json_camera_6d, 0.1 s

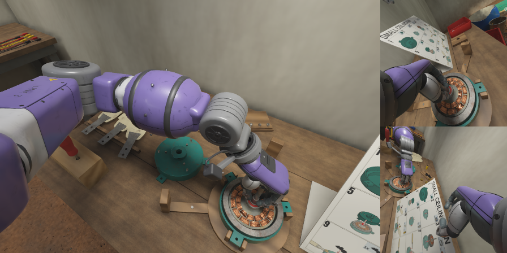R 478 76 162, 0 68 73, -34 -69 64, 16, tips 17 25 106, 17 69 108, 6 44 74, -10 40 66. L 148 160 408, -1 71 70, -95 -22 20, 8, tips 14 -31 124, 23 -54 124, 6 -54 123, -10 -43 58. Base. Head 32 47. Camera 492, 0 -68 -73
{"right": {"position": [0.478, 0.076, 0.162], "rotation": [-0.939, 0.252, -0.234, -0.344, -0.689, 0.638], "gripper": 0.016, "thumb": [0.017, 0.025, 0.106], "index": [0.017, 0.069, 0.108], "middle": [0.006, 0.044, 0.074], "ring": [-0.010, 0.040, 0.066]}, "left": {"position": [0.148, 0.160, 0.408], "rotation": [-0.299, 0.668, -0.682, -0.954, -0.219, 0.204], "gripper": 0.008, "thumb": [0.014, -0.031, 0.124], "index": [0.023, -0.054, 0.124], "middle": [0.006, -0.054, 0.123], "ring": [-0.010, -0.043, 0.058]}, "base": [0.000, 0.000, 0.000], "head": [0.564, 0.819]}

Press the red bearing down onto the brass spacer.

{"right": {"position": [0.479, 0.075, 0.164], "rotation": [-0.939, 0.252, -0.234, -0.344, -0.688, 0.639], "gripper": 0.016, "thumb": [0.017, 0.025, 0.106], "index": [0.017, 0.069, 0.108], "middle": [0.006, 0.043, 0.074], "ring": [-0.010, 0.040, 0.066]}, "left": {"position": [0.146, 0.169, 0.418], "rotation": [-0.298, 0.664, -0.686, -0.954, -0.227, 0.195], "gripper": 0.004, "thumb": [0.015, -0.037, 0.123], "index": [0.023, -0.056, 0.125], "middle": [0.006, -0.055, 0.124], "ring": [-0.010, -0.042, 0.060]}, "base": [0.000, 0.000, 0.000], "head": [0.563, 0.819]}
